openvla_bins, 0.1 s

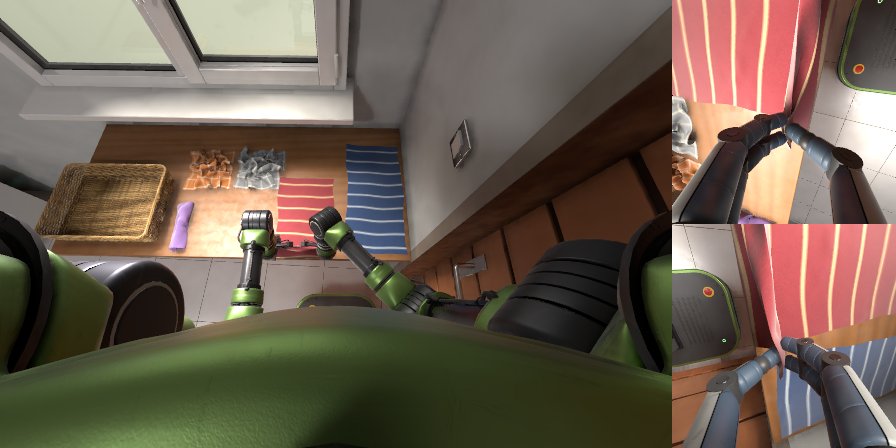R -31 81 944, 0 7 100, 1 -100 7, 0, tips 0 -10 145, 12 5 147, -12 5 147. L -226 81 944, 0 7 100, 0 100 -7, 0, tips 0 11 145, 12 -5 147, -12 -3 146. Base. Head 0 69. Camera 1009, 0 -36 -93

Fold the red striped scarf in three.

128 120 135 126 128 128 0 128 128 128 128 128 128 128 128 128 128 120 135 126 128 128 0 128 128 128 128 128 128 128 128 128 128 128 128 128 128
